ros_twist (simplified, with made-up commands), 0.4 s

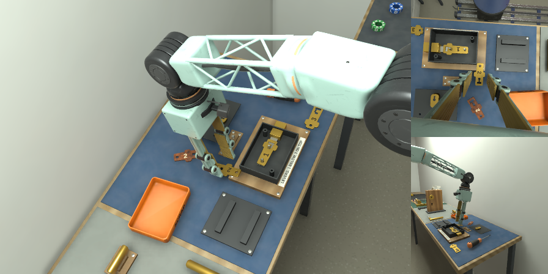R 1019 -130 56, -22 2 -98, 9 100 0, 49. Camera 683 346 990, 35 -46 -82, -88 -45 -13

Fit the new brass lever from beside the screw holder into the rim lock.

twist: {linear: {x: -0.019, y: 0.001, z: 0.002}, angular: {x: 0.03, y: 0.03, z: 0.14}}
gripper: {position: 0.049}
